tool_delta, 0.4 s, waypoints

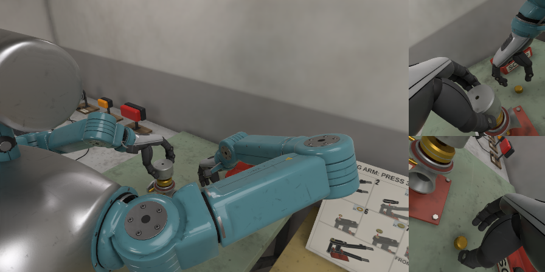R 21 569 723, 1 100 0, -49 0 87, 50, tips 15 14 124, 21 79 126, 4 79 126. L -115 470 694, 32 95 3, -51 20 -84, 52, tips 16 -13 124, 21 -79 125, 4 -79 125. Base. Camera 1460, 0 47 88, 100 -1 0

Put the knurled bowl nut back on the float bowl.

R501500533500500500487t500506500i500493500m500493500 L493505529500500500485t501482497i499511499m501506499 B500500500
